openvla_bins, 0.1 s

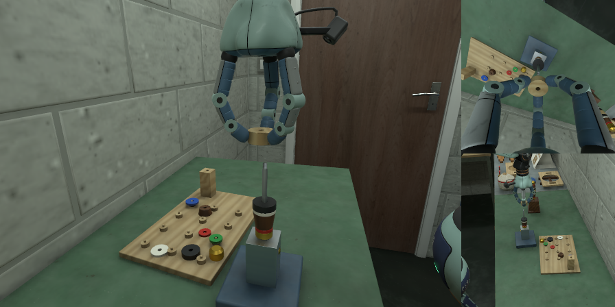R 39 -30 351, 3 95 31, -39 30 -87, 29, tips 0 -23 146, 19 11 146, -20 11 146. Base. Camera 1190, -2 -95 -30

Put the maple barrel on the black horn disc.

129 133 129 128 128 128 26 128 128 128 128 128 128 128 128 128 128 128 128
